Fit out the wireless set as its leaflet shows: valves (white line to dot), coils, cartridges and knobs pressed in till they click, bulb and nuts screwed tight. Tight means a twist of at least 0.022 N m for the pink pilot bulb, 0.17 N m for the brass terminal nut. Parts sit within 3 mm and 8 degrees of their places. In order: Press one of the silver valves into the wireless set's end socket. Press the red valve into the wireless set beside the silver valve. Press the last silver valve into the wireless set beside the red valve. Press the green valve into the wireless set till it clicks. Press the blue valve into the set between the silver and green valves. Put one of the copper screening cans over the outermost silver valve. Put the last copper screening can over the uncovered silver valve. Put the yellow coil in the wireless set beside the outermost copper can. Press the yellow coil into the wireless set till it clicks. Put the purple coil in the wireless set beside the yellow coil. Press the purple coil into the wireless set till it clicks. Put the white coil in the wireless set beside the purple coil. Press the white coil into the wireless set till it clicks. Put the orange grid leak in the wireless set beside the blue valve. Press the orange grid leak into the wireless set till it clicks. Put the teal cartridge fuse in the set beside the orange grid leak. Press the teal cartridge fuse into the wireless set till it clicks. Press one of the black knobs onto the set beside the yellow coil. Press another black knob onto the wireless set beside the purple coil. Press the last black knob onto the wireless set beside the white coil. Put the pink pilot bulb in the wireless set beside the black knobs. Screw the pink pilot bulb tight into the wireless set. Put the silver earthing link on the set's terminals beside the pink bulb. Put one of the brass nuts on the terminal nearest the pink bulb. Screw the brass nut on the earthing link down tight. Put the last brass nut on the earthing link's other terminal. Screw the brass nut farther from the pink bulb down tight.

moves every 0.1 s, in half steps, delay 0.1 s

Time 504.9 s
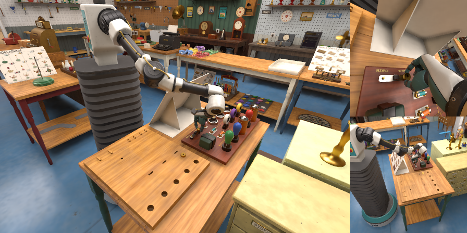C531 R536640452500600500465500594009t511530624i519563625m507545570r490542562l478541556e477563450

Rt508514496
Rt503499500i499502500
Rt502496500i499505500
Rt499496500
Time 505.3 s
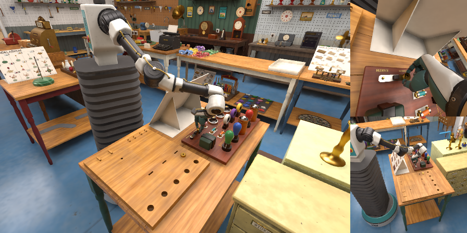C531 R536640452500600500465500594011t516529624i516565625m507545570r490542562l478541556e477563450

Rt494498500i505502500
Rt487502500i511498500
Rt485506500i514494500
Rt490508499i510492499
